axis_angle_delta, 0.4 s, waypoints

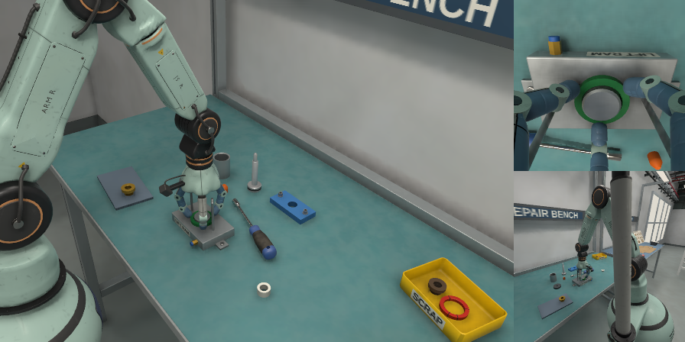R 360 -5 899, 0 0 -100, 53 85 0, 50, tips 0 -30 146, 30 17 146, -30 17 146. Base. Camera -123 -710 1591, 57 61 -55, 74 -67 3

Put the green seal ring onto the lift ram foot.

position: 0.0 0.0 0.0; gripper: 6.3; thumb: 0.0 -0.9 0.0; index: 0.6 0.4 0.0; middle: -0.6 0.4 0.0
